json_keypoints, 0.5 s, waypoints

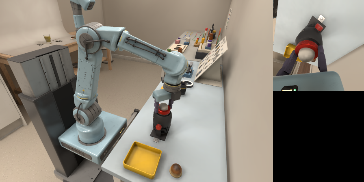R 474 79 135, 0 0 -100, 67 75 0, 58. Camera 567 -452 538, -36 77 -53, 90 43 0
{"arm": {"points": [473.9, 79.1, 255.4, 448.1, 49.7, 135.5, 499.7, 107.6, 135.2]}}

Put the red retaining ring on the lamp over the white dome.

{"arm": {"points": [483.6, 50.4, 252.2, 449.8, 58.3, 132.3, 516.6, 42.2, 132.0]}}
